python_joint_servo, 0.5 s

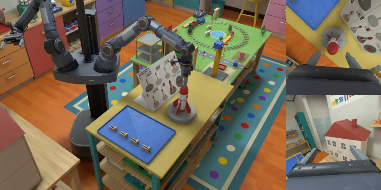R joints 16 -28 -77 125 55 84 51, 185 -436 430, 98 18 -7, 17 -98 -10, 110. L joints 66 30 12 57 -16 75 -138, 313 696 298, 3 1 -100, -99 -11 -3, 84. Torso joints 578. Base. Camera 1674 497 1328, -76 -3 -65, -5 100 0
right.servo_j([0.286, -0.482, -1.351, 2.181, 0.953, 1.469, 0.893])
right.gripper.move(0.110)
left.servo_j([1.143, 0.519, 0.208, 1.002, -0.285, 1.315, -2.416])
left.gripper.move(0.084)
torso.move(0.578)
base.move(0.000, 0.000, 0.000)

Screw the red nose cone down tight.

left.servo_j([1.145, 0.185, 0.141, 1.493, -0.196, 0.950, -1.897])
